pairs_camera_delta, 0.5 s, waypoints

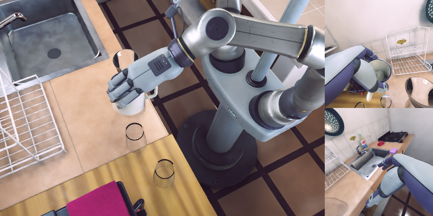R -4 -356 940, -48 81 33, -73 -58 37, 106, tips 16 -12 136, 28 115 137, 6 116 138, -18 116 134. L -86 -50 692, -48 33 81, 68 -44 59, 68, tips 17 -8 137, 26 -90 138, 6 -94 138, -15 -91 134. Camera 893, 2 -47 -88

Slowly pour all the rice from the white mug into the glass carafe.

R: position x=+0 y=+0 z=+0 | L: position x=+35 y=-27 z=-5 rotation rx=-20.2 ry=+5.6 rz=+3.3 grip=-15 thumb thumb_x=+2 thumb_y=-29 thumb_z=-3 index index_x=-1 index_y=+15 index_z=-2 middle middle_x=+0 middle_y=+10 middle_z=-2 ring ring_x=+0 ring_y=+4 ring_z=+0
